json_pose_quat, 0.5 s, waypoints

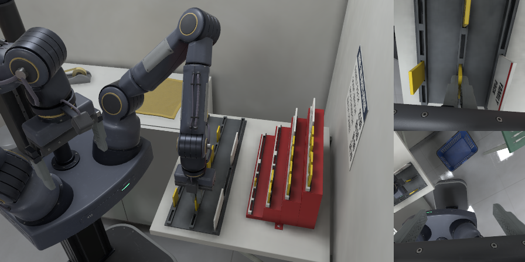R 377 -147 476, 0 0 -100, 0 -100 0, 110. L 375 169 52, 0 0 -100, 91 43 0, 4. Base. Camera 886 -371 978, -50 56 -66, 77 63 -6
{"right": {"position": [0.377, -0.147, 0.476], "rotation": [0.000, 1.000, 0.000, -0.001], "gripper": 0.110}, "left": {"position": [0.375, 0.169, 0.052], "rotation": [0.001, -0.536, -0.844, 0.000], "gripper": 0.004}, "base": [0.000, 0.000, 0.000]}

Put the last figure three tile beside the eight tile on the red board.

{"right": {"position": [0.377, -0.148, 0.476]}, "left": {"position": [0.393, 0.201, 0.110], "rotation": [0.000, -0.536, -0.844, 0.000], "gripper": 0.000}}
